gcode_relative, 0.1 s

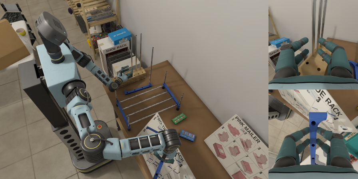R 350 -613 329, 0 0 -100, 60 -80 0, 11, tips 18 -14 131, 19 14 131, -19 13 131, -19 -14 130. L 526 162 120, 87 50 0, 50 -87 0, 24, tips 18 20 131, 19 -20 131, -19 -20 131, -19 20 131. Base. Camera 96 -802 1273, 26 53 -81, 89 -45 -1

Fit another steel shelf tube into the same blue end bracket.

T1 G91 G1 X0.0 Y0.0 Z0.0 A0.0 B0.0 C0.0 S0.3
T2 G91 G1 X4.7 Y2.7 Z0.4 A0.0 B0.0 C0.0 S24.3
